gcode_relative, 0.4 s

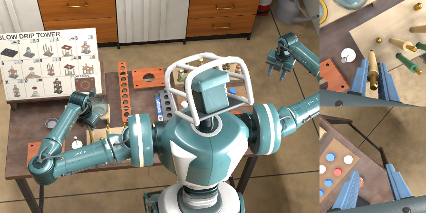R 438 -417 220, -1 0 -100, -58 -81 0, 44. L 289 394 175, 12 -10 -99, -66 -75 0, 17. Base. Camera -739 278 1708, 58 -9 -81, -12 -99 3

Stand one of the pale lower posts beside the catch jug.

T2 G91 G1 X3.6 Y-7.0 Z89.6 A0.2 B0.3 C2.4 S0.0
